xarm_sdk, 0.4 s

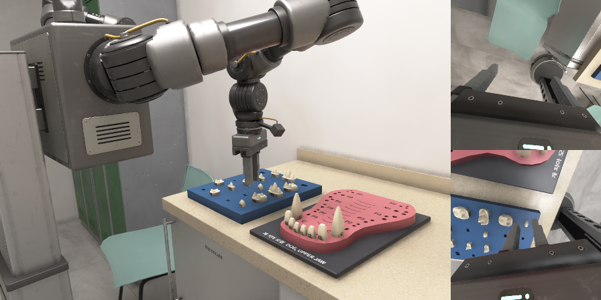R 377 -223 116, 1 -1 -100, -94 -35 0, 26. L 414 457 268, 0 0 -100, 0 -100 0, 110. Base. Camera -233 -853 400, 62 75 -23, 76 -65 -5
right.set_servo_cartesian([377.0, -222.9, 115.5, -179.8, -0.4, -69.8])
right.set_gripper_position(199)
left.set_servo_cartesian([413.5, 457.1, 268.3, -179.9, 0.0, -0.1])
left.set_gripper_position(850)
base.move(0.0, 0.0, 0.0)

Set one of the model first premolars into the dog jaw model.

right.set_servo_cartesian([373.0, -195.7, 98.1, -179.9, 0.0, -87.0])
left.set_servo_cartesian([413.5, 457.1, 268.0, -180.0, 0.0, -0.1])
